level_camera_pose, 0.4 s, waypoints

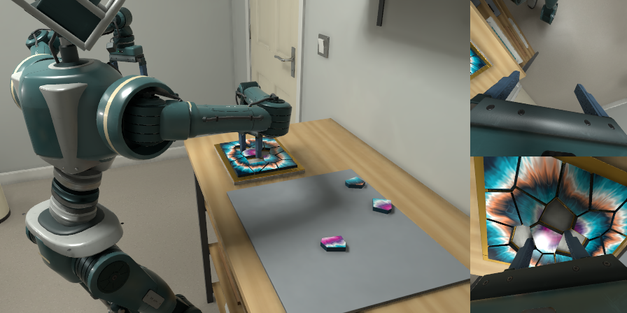R 28 585 1206, 0 100 0, 71 0 -70, 61. L -375 361 1330, 0 100 0, -89 0 46, 110. Base. Camera 619, -2 45 89, 100 4 0
R507646552500600500571500430061 L406590583500600500411500546110 B500500500

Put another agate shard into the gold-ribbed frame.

R509642547500600500565500424061
